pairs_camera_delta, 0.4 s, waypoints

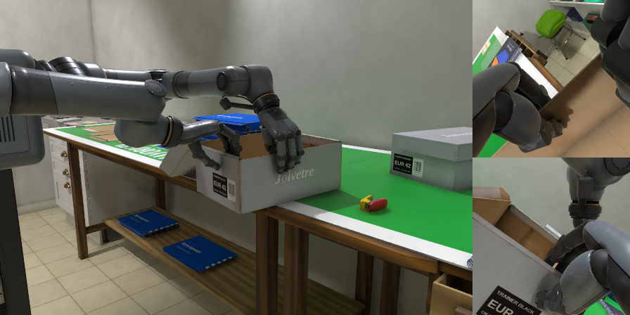R -33 1 883, 51 72 47, 68 -68 28, 29, tips 17 25 123, 26 70 125, 6 71 125, -15 69 121. L 103 21 888, 12 95 27, -47 -19 86, 0, tips 17 -39 122, 24 -52 124, 6 -51 124, -13 -51 119. Camera 1157, -1 -98 -21

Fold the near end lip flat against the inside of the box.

R: position x=+2 y=+3 z=+2 rotation rx=-0.4 ry=-0.4 rz=+1.0 grip=-29 thumb thumb_x=+2 thumb_y=+22 thumb_z=-7 index index_x=-2 index_y=-15 index_z=-4 middle middle_x=+0 middle_y=-7 middle_z=-2 ring ring_x=+0 ring_y=-8 ring_z=-2 | L: position x=+1 y=+0 z=+0 rotation rx=+0.0 ry=-0.1 rz=+0.0 thumb thumb_x=+7 thumb_y=-34 thumb_z=-19 index index_x=-1 index_y=+18 index_z=-8 middle middle_x=+0 middle_y=+12 middle_z=-7 ring ring_x=+0 ring_y=+3 ring_z=-2
